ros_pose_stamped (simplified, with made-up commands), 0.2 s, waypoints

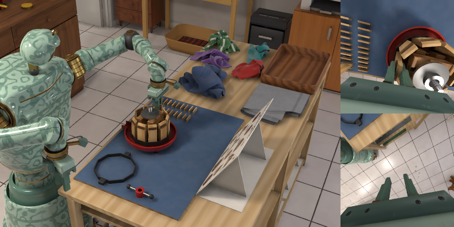R 536 -370 293, 0 1 -100, 95 -30 0, 34. L 487 344 136, 0 0 -100, 1 -100 0, 13. Base. Camera 1311 -1154 1297, -37 73 -57, 89 46 1
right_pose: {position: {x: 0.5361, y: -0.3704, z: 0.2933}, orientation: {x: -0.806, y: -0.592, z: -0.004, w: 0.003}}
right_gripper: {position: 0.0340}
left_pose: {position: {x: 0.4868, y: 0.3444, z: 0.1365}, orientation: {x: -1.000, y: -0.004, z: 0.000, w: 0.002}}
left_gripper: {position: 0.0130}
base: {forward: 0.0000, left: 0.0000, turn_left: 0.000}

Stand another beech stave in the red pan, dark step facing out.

right_pose: {position: {x: 0.5362, y: -0.3706, z: 0.2932}, orientation: {x: -0.806, y: -0.592, z: -0.004, w: 0.003}}
left_pose: {position: {x: 0.4869, y: 0.3453, z: 0.1309}, orientation: {x: -1.000, y: -0.004, z: 0.000, w: 0.002}}
left_gripper: {position: 0.0000}
base: {forward: 0.0000, left: -0.0001, turn_left: 0.000}
